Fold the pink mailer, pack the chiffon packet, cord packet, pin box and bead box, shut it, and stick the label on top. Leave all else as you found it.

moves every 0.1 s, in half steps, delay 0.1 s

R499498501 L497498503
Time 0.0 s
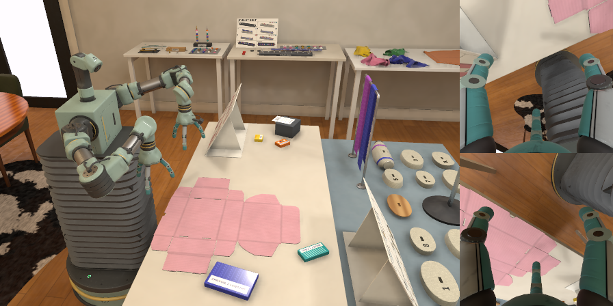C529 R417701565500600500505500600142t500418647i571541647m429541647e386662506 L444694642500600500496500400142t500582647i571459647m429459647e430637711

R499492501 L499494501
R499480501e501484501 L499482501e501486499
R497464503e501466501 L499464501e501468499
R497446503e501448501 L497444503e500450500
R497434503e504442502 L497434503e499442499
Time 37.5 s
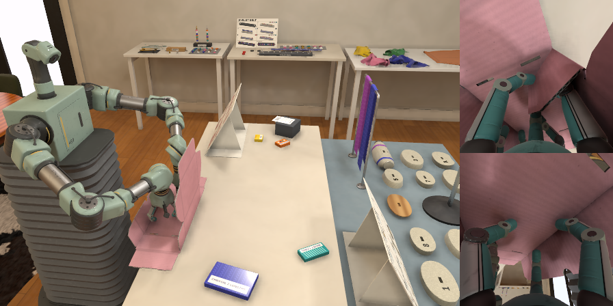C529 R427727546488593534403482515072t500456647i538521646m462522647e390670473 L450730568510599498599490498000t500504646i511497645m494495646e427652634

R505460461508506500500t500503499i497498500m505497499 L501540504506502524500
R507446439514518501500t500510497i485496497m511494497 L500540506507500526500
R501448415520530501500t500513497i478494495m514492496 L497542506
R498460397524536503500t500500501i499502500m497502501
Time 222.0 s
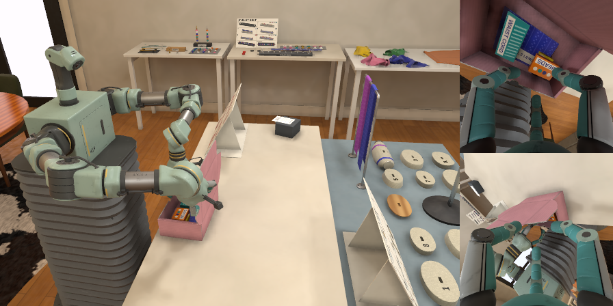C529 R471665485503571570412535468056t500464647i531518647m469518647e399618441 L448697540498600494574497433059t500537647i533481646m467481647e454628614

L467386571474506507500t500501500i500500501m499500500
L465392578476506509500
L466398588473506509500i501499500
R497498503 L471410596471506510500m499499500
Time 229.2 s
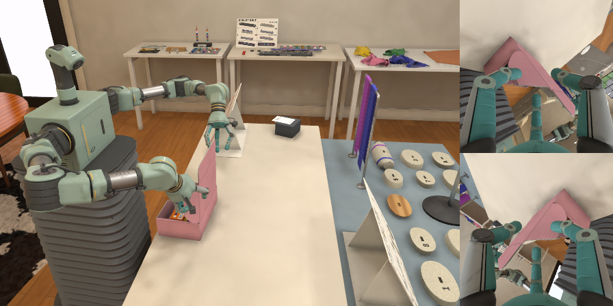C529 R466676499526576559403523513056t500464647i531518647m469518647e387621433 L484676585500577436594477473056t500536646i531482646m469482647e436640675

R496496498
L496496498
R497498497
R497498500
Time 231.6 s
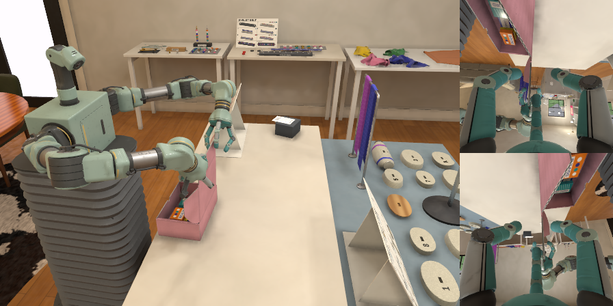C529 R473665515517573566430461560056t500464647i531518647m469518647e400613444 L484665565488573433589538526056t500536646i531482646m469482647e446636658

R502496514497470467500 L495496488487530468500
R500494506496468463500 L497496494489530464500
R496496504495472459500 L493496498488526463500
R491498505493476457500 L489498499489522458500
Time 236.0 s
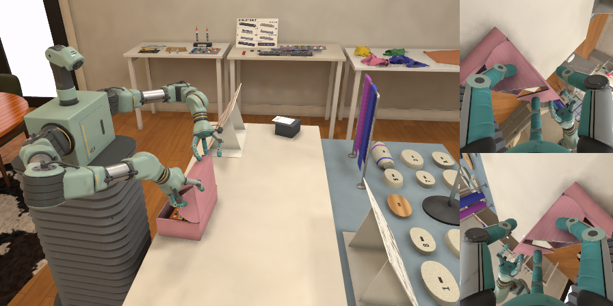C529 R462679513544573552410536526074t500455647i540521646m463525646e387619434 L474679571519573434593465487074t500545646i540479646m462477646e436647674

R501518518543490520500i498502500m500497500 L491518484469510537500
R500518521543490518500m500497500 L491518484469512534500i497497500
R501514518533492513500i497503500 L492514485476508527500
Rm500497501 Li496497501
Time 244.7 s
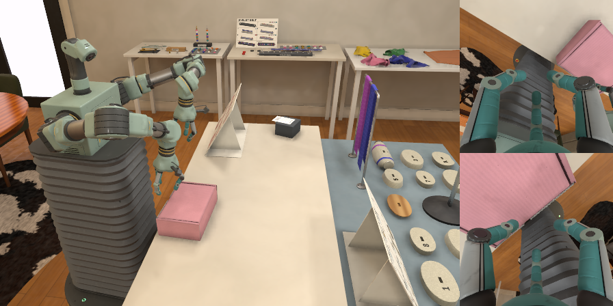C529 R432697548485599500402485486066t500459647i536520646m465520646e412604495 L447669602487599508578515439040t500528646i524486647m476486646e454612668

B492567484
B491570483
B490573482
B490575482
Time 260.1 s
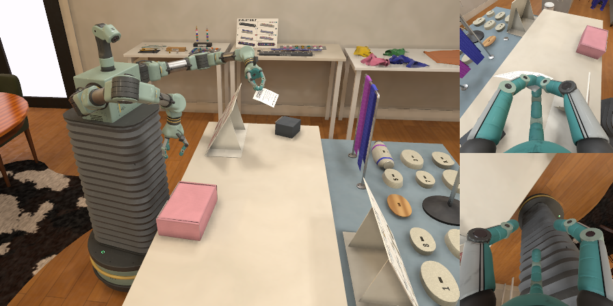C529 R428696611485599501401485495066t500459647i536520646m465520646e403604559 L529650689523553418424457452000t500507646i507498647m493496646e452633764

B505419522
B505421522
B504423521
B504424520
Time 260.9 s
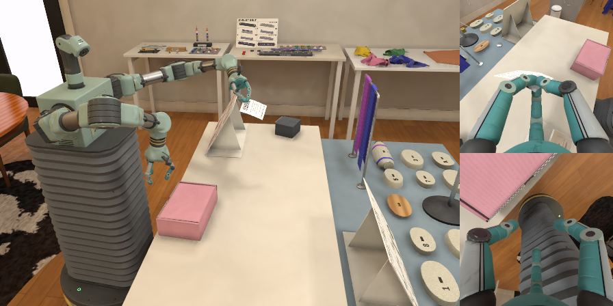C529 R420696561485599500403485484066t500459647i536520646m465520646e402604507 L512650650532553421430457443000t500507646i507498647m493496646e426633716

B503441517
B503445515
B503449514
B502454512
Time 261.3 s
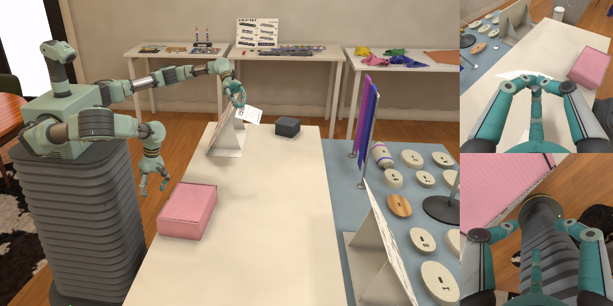C529 R419696541485599499403485479066t500459647i536520646m465520646e403604486 L506650634536553423432457440000t500507646i507498647m493496646e418633696

B502460511
B501466509
B501471508
B501477506
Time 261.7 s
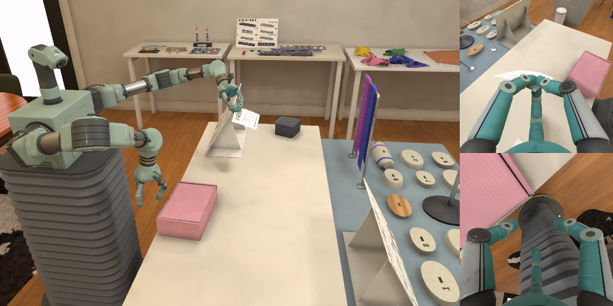C529 R418697527485599499404485476066t500459647i536520646m465520646e404604472 L503650623538553424434458438000t500507646i507498647m493496646e412633682

B501483505
B501490503
hold
hold
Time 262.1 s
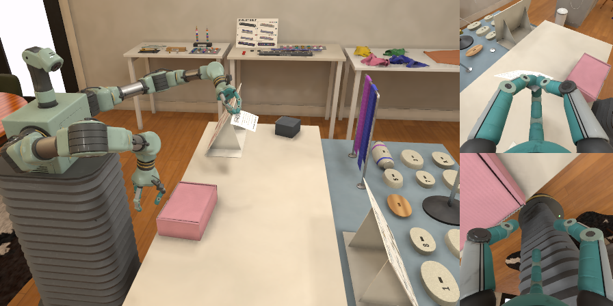C529 R419696521485599498404485475066t500459647i536520646m465520646e405604465 L501650618539553425435458437000t500507646i507498647m493496646e410633676

hold
hold
hold
hold
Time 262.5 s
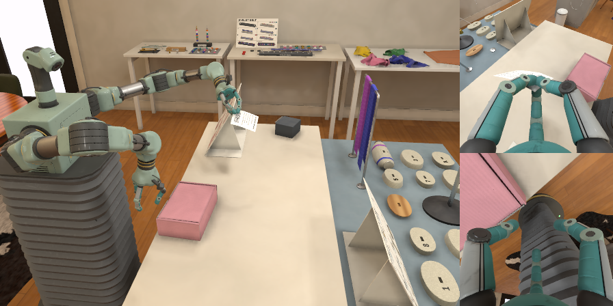C529 R419696522485599498404485475066t500459647i536520646m465520646e405604465 L501650619539553424435457437000t500507646i507498647m493496646e410633676

R527496503500514497500t500505500i497499501m503498501 L461524484494498503500
R556494508499528493500i496498501m504498501 L426552475488498505500
R581492515498538491500t500505500i496498500m504498500 L395578468483496508500
R586492517498540491500t500506500i495497500m505497500 L390578462480496508500t500491495i485507491m512507493
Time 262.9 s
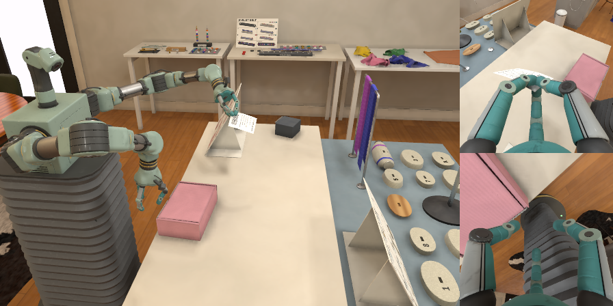C529 R423696522486599499403486481061t500462647i534519647m467519647e406604466 L497654617539551424436455437000t500507646i507498647m493496646e406636680

R586494517498540491500t500506500i495497500m505497500 L392578453480496508500t500492496i487506492m510506494
R586494514499542490500t500506500i495497500 L395578444478498509500i486506492m511506494
R587494513499540490500t500506500i495497500m505497500 L400576435480498510500i487506492m510506494
R587492513499540490500t500506500i495497500m505497500 L403574429477496510500
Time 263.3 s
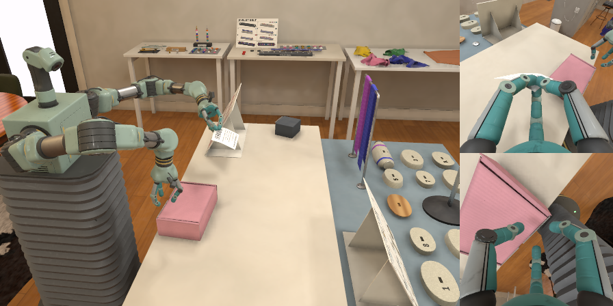C529 R438695526491600500401491505048t500469647i528516647m472516647e409606471 L479667609539544419440445442000t500507646i507498647m493496646e394645690

R587492515498540491500t500506500i495497500m505497500 L407572422477496510500
R587492515496542490500t500506500i495497500m505497500 L412570415475496512500
R586494517496542490500t500505500i495497500m505497500 L419562406474496513500e505538490
R581494515499538490500t500505500i495497500m505497500 L424556396473494511500e521538478
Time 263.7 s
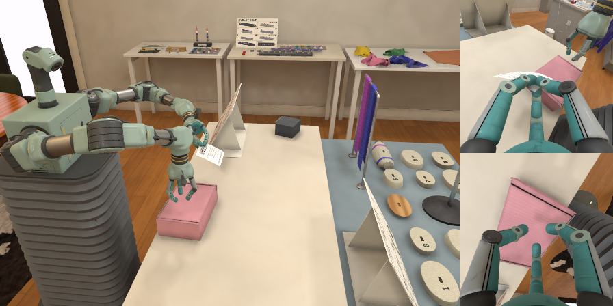C529 R453694528496600501404496529034t500477647i522513647m478513647e413608478 L463680597538535415445434448000t500507646i507498647m493496646e387652693

R556494508499526493500t500505500i495497500m505497500 L432548386473494511500
Rt500505500i495497500m505497500 L439538377473494511500
R504496499500504497500t500506500i495497500m505497500 L447524370471496513500
Rt500505500i495497500m505497500 L457514366473494511500
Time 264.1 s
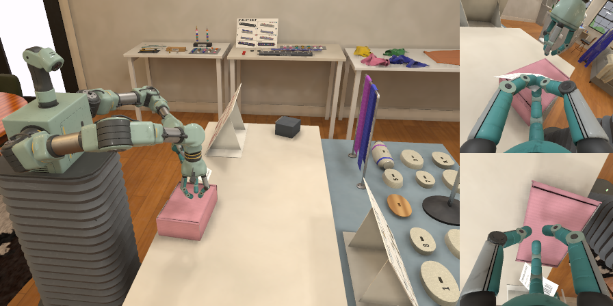C529 R464694531500600500411500545020t500483647i517509647m484509647e415611485 L452689578539523411452423459000t500507646i507498647m493496646e393657688

Rt500506500i494497500m505497500 L472506363477496510500
Rt500506500i494497500m505497500 L488502368484496506500
Rt500506499i494497499m505497499 L497498405490498504500
Rt500505499i494497499m506497499
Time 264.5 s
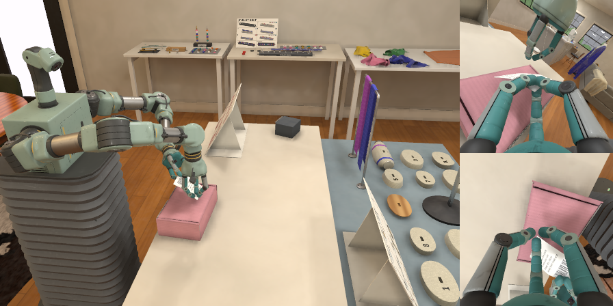C529 R465694531500600500411500546006t500491647i510506647m490506647e415610485 L447691555540513409458414470000t500507646i507498647m493496646e408661674

Ri495497500m505497500
Rt500501500i498498499m502498499
Rt500505498i494496496m505496496
Rm506497496
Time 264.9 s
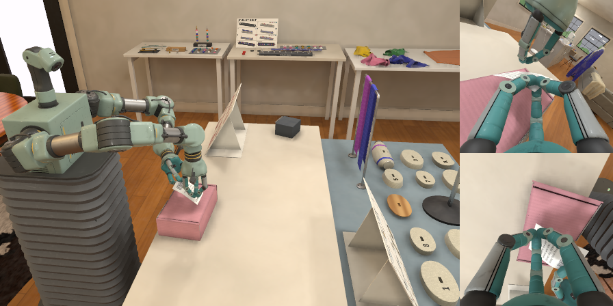C529 R464694531500600500411500546000t500493647i507504648m493504648e415610485 L447691549541511409459413471000t500507646i507498647m493496646e412663669

Rm506497497
R499500496t500505498 L500498497
R499500496i494496497 L500498500
L500498500
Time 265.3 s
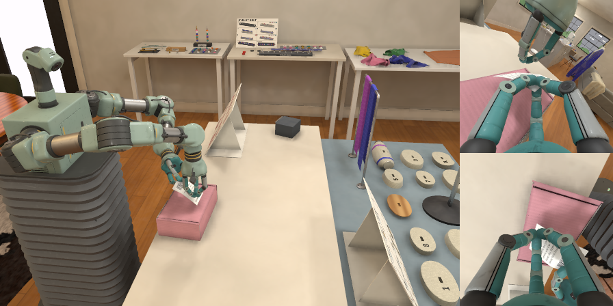C529 R465694530500600500411500546000t500494647i507504647m493504647e415610485 L447691549541511409459413471000t500507646i507498647m493496646e412663669

hold
hold
R496508517i494497497m505497497 L500508494499498501500
R496518534 L502520493496496501500
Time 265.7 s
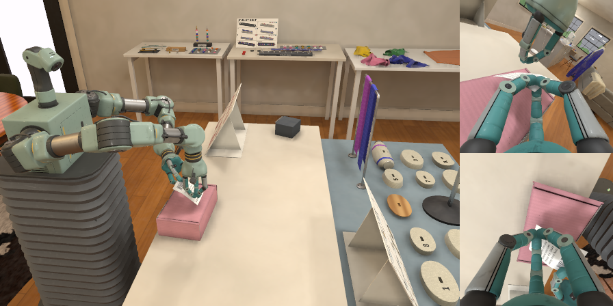C529 R465694530500600500411500546000t500494647i507504647m493505647e415611485 L447692550541511409459413471000t500507646i507498647m493496646e411663669

R493528549i495497497 L505530490491494502500
R492530551t500504498 L505532493493494504500
R493528536 L499528496495496510500
R495526518 L492522497499498514500
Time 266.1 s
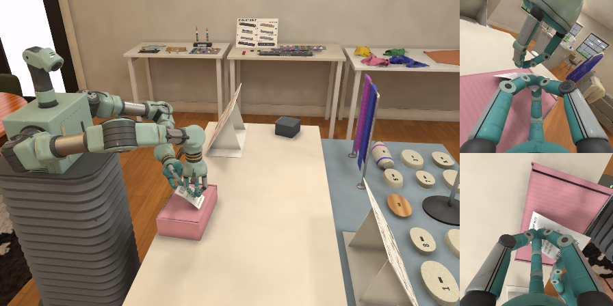C529 R464699538500600500411500546000t500494647i507505647m493505647e417614490 L449697549543508410462412473000t500507646i507498647m493496646e410670667

R497524503 L489518499503500519500
R497526497 L490516498505500520500
R497524497 L493516498506500519500
R499524499 L496518498505500517500
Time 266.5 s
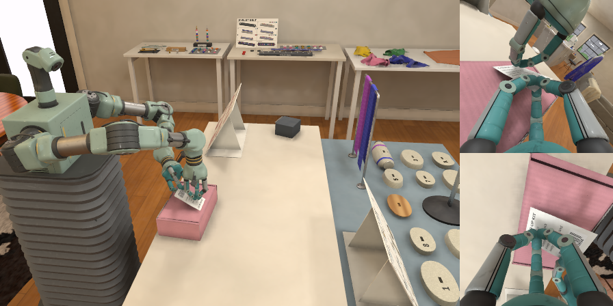C529 R464704539500600500411500546000t500494647i507505647m493505647e418617492 L447701549542514410471408472000t500507646i507498647m493496646e410670667

R497516500 L496512498
hold
hold
Rt500503498i495497497
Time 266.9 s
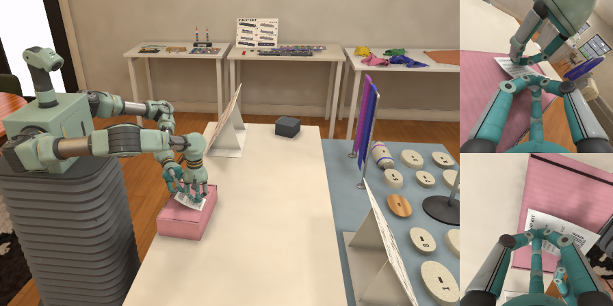C529 R464707540500600500411500546000t500494647i507505647m493505647e419619492 L447703549541518411477407471000t500507646i507498647m493496646e411669666

L499496499500500500500
hold
hold
hold
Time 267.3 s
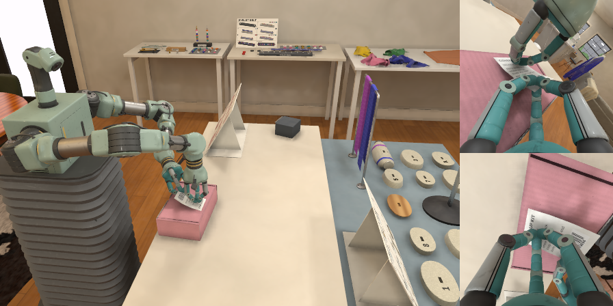C529 R464707540500600500411500546000t500494647i507505647m493504647e419619492 L447703549541518411477407471000t500507646i507498647m493496646e411668666

hold
hold
R496496498
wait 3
R497504497
R497512497
R496518498t500503498
R497518500
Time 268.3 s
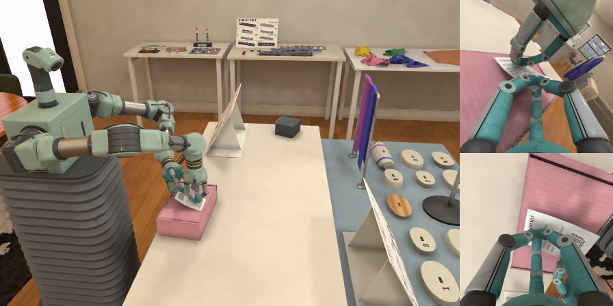C529 R464707539500600500411500546000t500493647i507505647m493504647e419619492 L447703549541518411477407471000t500507646i507498647m493496646e411668666

R497514500
R499512499
R497514497i496498497
R497514497t500505497i494497496m506497496
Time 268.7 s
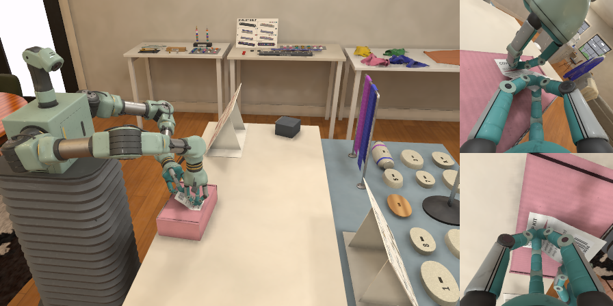C529 R464710540500600500411500546000t500493647i506504647m493504647e419621492 L447703549541518411477407471000t500507646i507498647m493496646e411668666

R497514497t500509495i489494493m511494493
R497514497t500511495i486492492m513492492 Lt500491495i485507491m512507492
Lt500490495i484508490m513508492
Lt500493496i487506492m510507494
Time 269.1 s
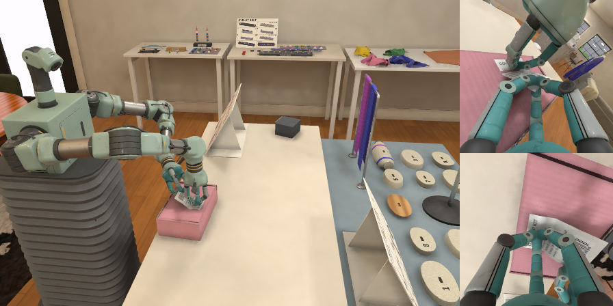C529 R464710540501600500411501546000t500495646i506505646m494505646e420622492 L447703549541518411477407471000t500506646i507498647m493496646e411669666

Rt500510495i487491492 Lt500492495i486507491m512508492
Lt500493496i488506493m509506494
Lt500498499i496502498m503502498
Lt500501500i501500500m499500500
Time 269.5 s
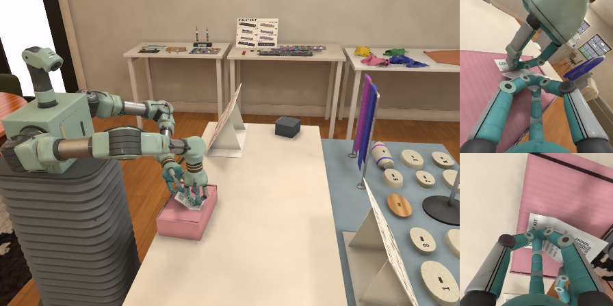C529 R464710539501600500411501546000t500495646i506505646m494505646e420622492 L447703549541518411477407471000t500506646i507497647m493496646e411669666

Lt500502500i502499500m498499500
Lt500503500i502498500m497499500
Lt500504500i503498500m496498500
Lt500510500i508494499m490495500
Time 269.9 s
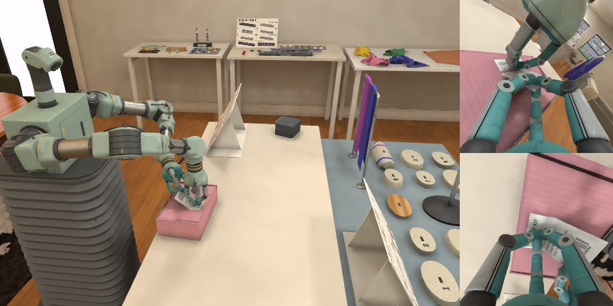C529 R464710539501600500411501546000t500495646i506505646m494505646e420622492 L447703549541518411477407471004t500509646i509496647m491494646e411669666

Lt500509500m489494500
Lt500507501m489495500
hold
L496498498
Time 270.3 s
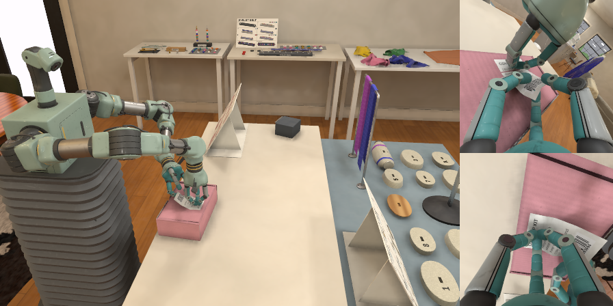C529 R464710539501600500411501546000t500495646i506505646m494505646e420622492 L447703549541518411477407471024t500519646i516491646m481488646e411669666

L491498502m498501500
L486500505
L480500508m500503501
L474500510m501505500
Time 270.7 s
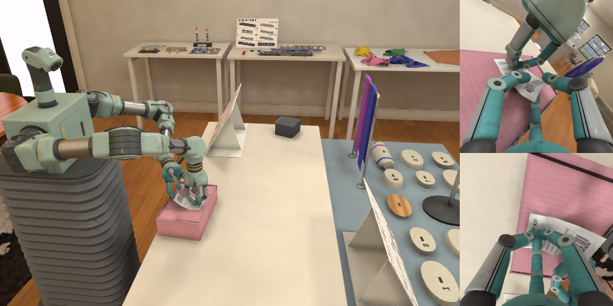C529 R464710539501600500411501546000t500495646i506505646m494505646e420622492 L447703549542518411477407471028t500520647i517490646m478485647e411669667

L465498513
L465498518m504503500
L463496531m504501500
L465490548
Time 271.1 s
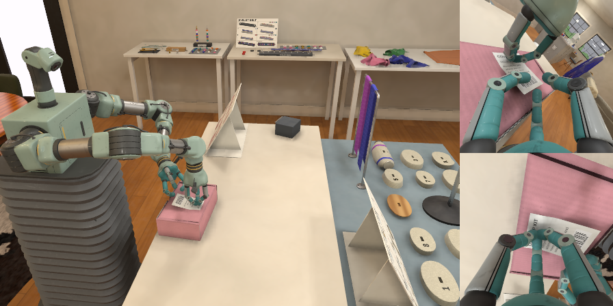C529 R464710539501600500411501546000t500495646i506505646m494505646e420622492 L442703551541518411477407471026t500520647i517490646m479490647e409669669

L478482571
L493474587
L508474592
L516474588
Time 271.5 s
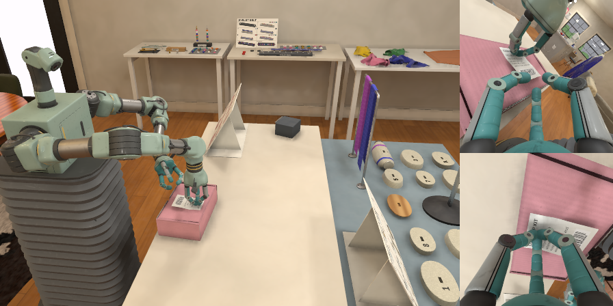C529 R464710539501600500411501546000t500495646i506505646m494505646e420622492 L438701562541518411477407471024t500520647i517490646m482490647e401666679

L520476579
L518480562
L516486547
L514492536e433566507
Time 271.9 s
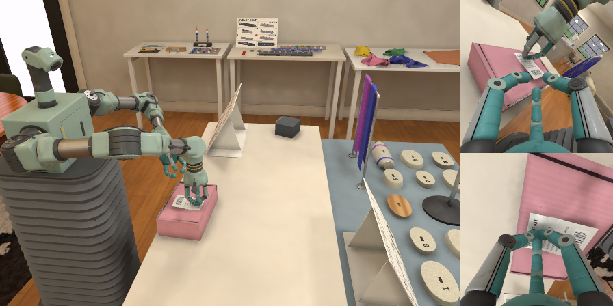C529 R464710539501600500411501546000t500495646i506505646m494505646e420622492 L441697576541518411477407471024t500520647i517490646m482490647e387666689

L514494533
L514492533
L516488532
L514488530
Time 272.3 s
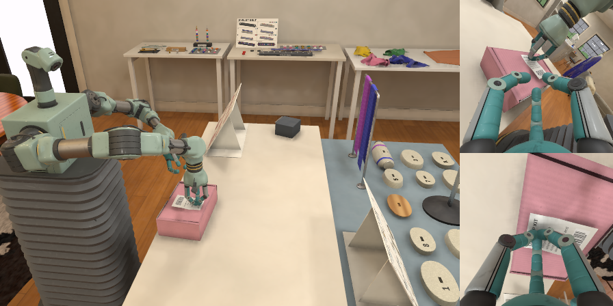C529 R464710539501600500411501546000t500495646i506505646m494505646e420622492 L443696583541518411477407470024t500520647i517490646m482490647e377675690

L510490523
hold
hold
hold
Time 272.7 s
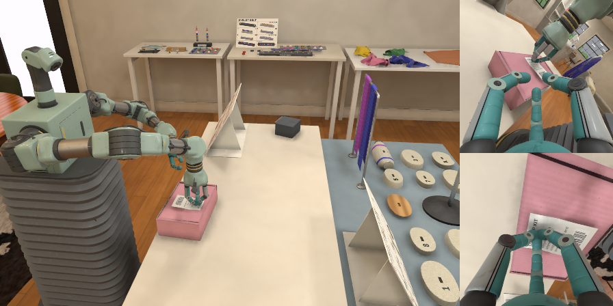C529 R464710539501600500411501546000t500495646i506505646m494505646e420622492 L445695587541518411477407471024t500520647i517490646m482490647e373677691

R496510498
R494498500
R490486501
R474478504 L499496499
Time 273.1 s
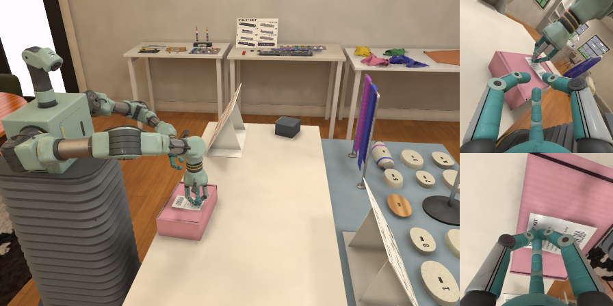C529 R464710540501600500411501546000t500495646i506504646m494505646e420622492 L445695587541518411477407471024t500520647i517490646m482490647e373677691

R459474508
R449484509
R451500509e497488497
R466516504
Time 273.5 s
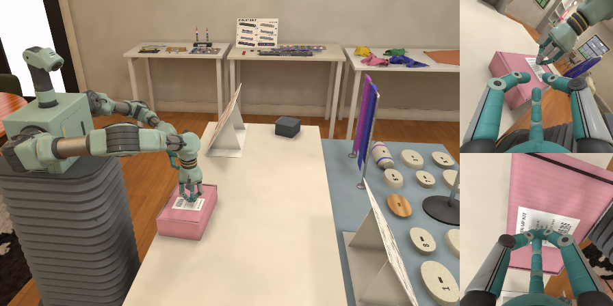C529 R458707541501600500411501545000t500495646i506504646m494504646e418618490 L445695588541518411477407471024t500520647i517490646m482490647e373676691

R483522502
R493522501
R497518500
R496512498t500504498i494496497m505496497
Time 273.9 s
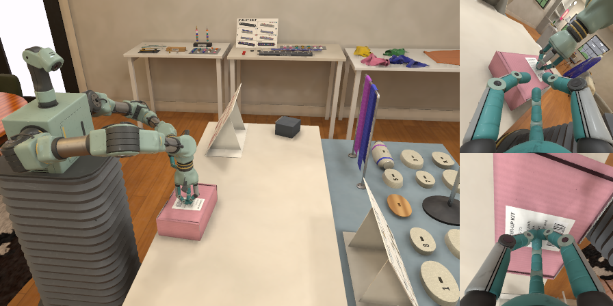C529 R455710542500600500411500546000t500495646i506504646m494505646e419618490 L445695588541518411477407471024t500520647i517490646m482490647e373676691

Rt500507497i491494495m508494495
Rt500510495i487491492m513492492
hold
hold
hold
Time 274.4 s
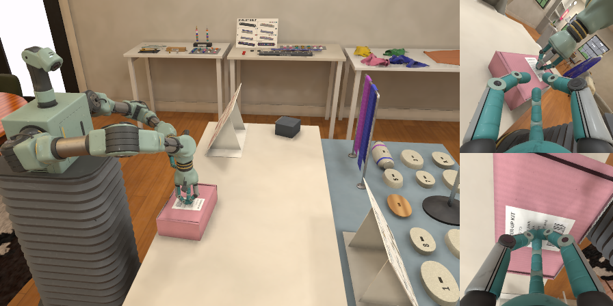C529 R455710542501600500411501546000t500495646i506504646m494505646e419618490 L445695587541518411477407471024t500520647i517490646m482490647e373676691

R494498497
R489484499
R473476503
R459472508m513492492
R449486509
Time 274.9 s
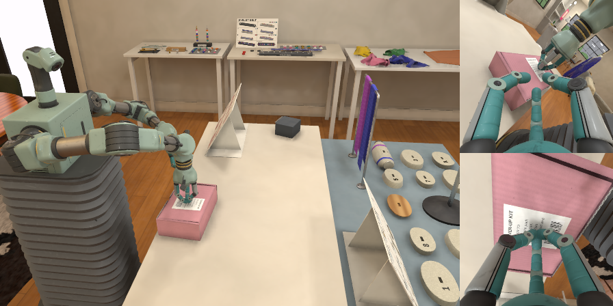C529 R453709542500600500411500546000t500494647i506504647m494504646e418617490 L446695588541518411477407471024t500520647i517490646m482490647e373676691

R450500508t500511494
R464516505
R480522502
R492522500
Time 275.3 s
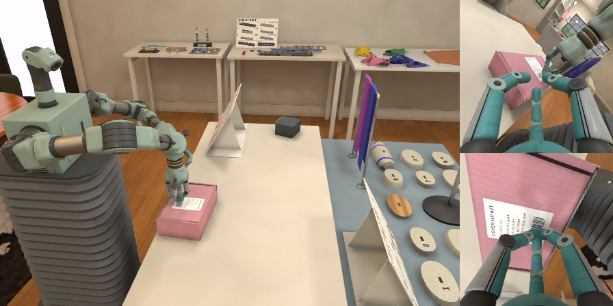C529 R446709544501600500411501546000t500494647i506504647m494504647e417614489 L445695588541518411477407471024t500520647i517490646m482490647e373676691

R496520498t500505498i494496497m505496497
Rt500503498i495497497m504497497
Rt500507497i491494495m509494495
Rt500511495i486491492m513492492
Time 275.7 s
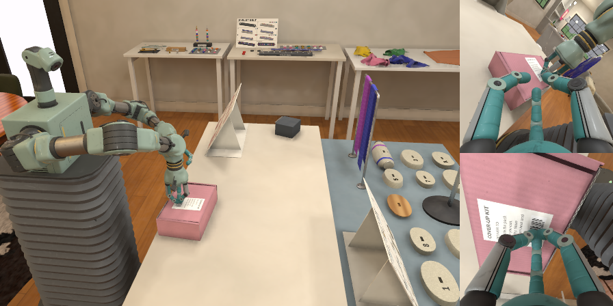C529 R445711544501600500411501546000t500494646i506504647m493504646e418616489 L445695587541518411477407471024t500520647i517490646m482490647e373676691

hold
hold
hold
R496486498t500510494i487492491 L502476517t500504500i503498501m497498500
R496458496t500501497i495496495m504496495 L508454536t500512500i511494501m490494500
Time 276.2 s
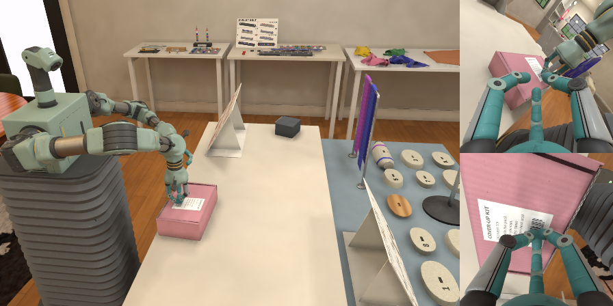C529 R445711544501600500411501546000t500495647i506504647m494505647e418616489 L445695587541518411477407471024t500520647i517490646m482490647e373677691

R492422485t500489499i511505499m489505499 L510434553t500512500i511493501m490494500
R484398471t500471502i519510500m480511500 L506434551i508495500
R470398446t500477501i521512501m479512501 L503452536
R460412423t500485500m486508501 L499474517
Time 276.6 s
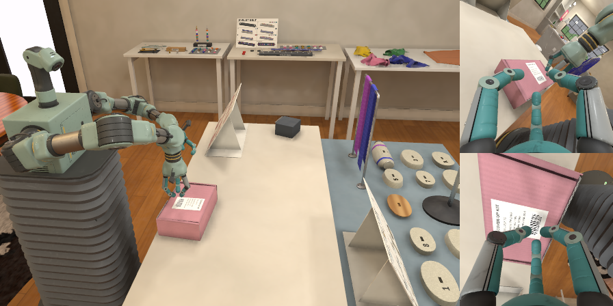C529 R444699541501600500411500546028t500475648i518510646m481511646e415609486 L447685596541518411477407471048t500532647i528484647m473484647e370671695

R453432404
R451448396e439456409
R447462389
R447472394
